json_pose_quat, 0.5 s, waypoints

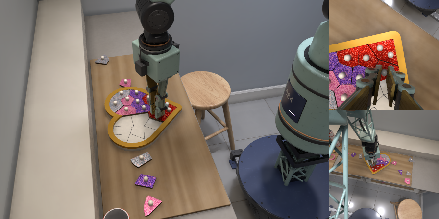R 636 11 56, 0 0 -100, -42 91 0, 12. Base. Camera 772 752 783, -15 -70 -70, -98 22 -1
{"arm": {"position": [0.636, 0.011, 0.056], "rotation": [0.001, -0.215, 0.977, -0.001], "gripper": 0.012}, "base": [0.000, 0.000, 0.000]}

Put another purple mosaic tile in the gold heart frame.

{"arm": {"position": [0.636, 0.011, 0.057], "rotation": [0.001, -0.215, 0.977, 0.000], "gripper": 0.024}}
